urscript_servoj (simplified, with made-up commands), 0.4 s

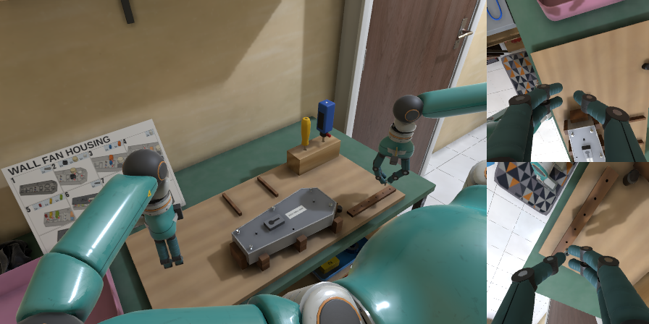R joints 120 108 -91 136 101 -78 16, 364 -323 88, 3 2 -100, 82 57 3, 3, tips 0 -12 146, 12 8 147, -12 8 146. L joints 147 102 -107 119 -69 90 26, 415 336 175, 0 0 -100, 95 -30 0, 16, tips 0 17 146, 12 -16 147, -12 -15 146. Torso joints 381. Base. Camera -51 397 736, 70 -38 -60, -53 -85 -7
right: servoj([2.0885, 1.8936, -1.5957, 2.3705, 1.7612, -1.3596, 0.2868])
right: rq_move(249)
right: set_thumb([0.000, -0.012, 0.146])
right: set_index([0.012, 0.008, 0.147])
right: set_middle([-0.012, 0.008, 0.146])
left: servoj([2.5657, 1.7756, -1.8720, 2.0806, -1.2102, 1.5725, 0.4616])
left: rq_move(223)
left: set_thumb([0.000, 0.017, 0.146])
left: set_index([0.012, -0.016, 0.147])
left: set_middle([-0.012, -0.015, 0.146])
set_torso([0.381])
set_base([0.000, 0.000, 0.0000])

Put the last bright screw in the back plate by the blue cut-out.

right: servoj([2.2525, 1.6218, -1.5944, 2.4038, 1.8375, -1.3830, 0.6100])
right: rq_move(255)
right: set_thumb([0.000, -0.010, 0.145])
right: set_index([0.012, 0.006, 0.147])
left: rq_move(221)
left: set_middle([-0.012, -0.016, 0.146])
set_base([0.000, 0.000, -0.0001])
